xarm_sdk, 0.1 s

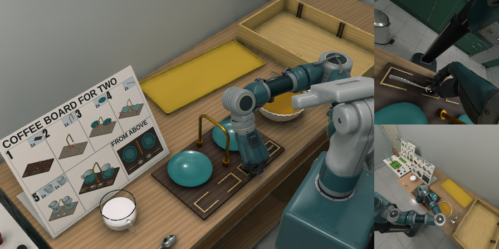R 309 -172 33, 15 -6 -99, -91 38 -16, 0, tips 15 40 125, 24 53 125, 7 56 125, -10 43 56, -22 42 51. Base. Camera -22 625 1090, 40 -56 -72, -82 -57 -1
arm.set_servo_cartesian([308.7, -171.7, 32.7, -170.7, 0.2, -112.7])
arm.set_gripper_position(0)
arm.move_thumb(14.7, 39.7, 124.9)
arm.move_index(23.5, 53.0, 125.2)
arm.move_middle(6.6, 55.9, 124.9)
arm.move_ring(-10.0, 43.0, 55.7)
arm.move_little(-21.9, 41.8, 50.7)
base.move(0.0, 0.0, 0.0)

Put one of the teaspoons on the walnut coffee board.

arm.set_servo_cartesian([308.7, -171.7, 32.2, -170.7, 0.2, -112.6])
arm.set_gripper_position(32)
arm.move_thumb(14.7, 37.7, 124.9)
arm.move_index(23.6, 55.6, 125.5)
arm.move_middle(6.6, 58.9, 124.9)
arm.move_ring(-10.2, 43.3, 55.6)
arm.move_little(-21.2, 41.0, 51.4)
base.move(0.1, -0.2, 0.0)
